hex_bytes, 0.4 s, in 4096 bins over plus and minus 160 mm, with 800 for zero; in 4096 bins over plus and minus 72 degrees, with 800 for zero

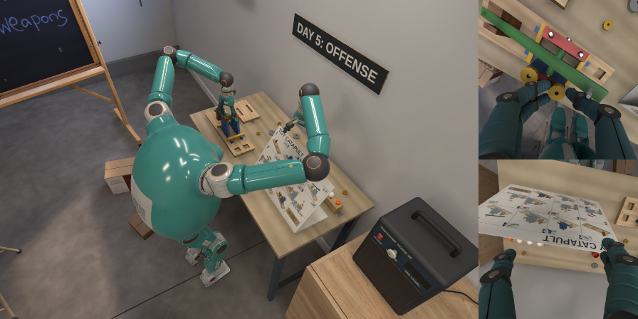R 254 865 887, -1 100 0, -64 0 77, 126, tips 0 -75 146, 12 74 147, -12 74 147. L -74 1023 1225, -2 100 2, 83 3 -55, 22, tips 0 20 146, 12 -19 146, -12 -19 147. Base. Camera 1204, 0 75 66, 100 1 0

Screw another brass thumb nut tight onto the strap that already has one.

8008008008008008000008008008008008008008008008007EE80281080181CBBBF8E8007BF7EB80083A7EE80082B7EC800800800
